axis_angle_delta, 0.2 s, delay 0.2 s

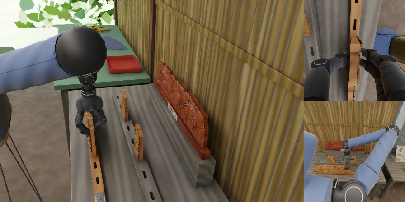R 515 -194 169, -1 0 -100, -100 8 1, 14, tips 0 -18 176, 15 18 178, -15 18 178. Base. Camera 384 -1250 898, 32 82 -48, 94 -35 4

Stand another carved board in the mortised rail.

position: -0.1 0.0 -1.0; gripper: 0.0; thumb: 0.0 2.2 -1.0; index: 0.0 -2.0 -0.8; middle: 0.0 -1.7 -0.7
base: 0.0 0.0 0.0
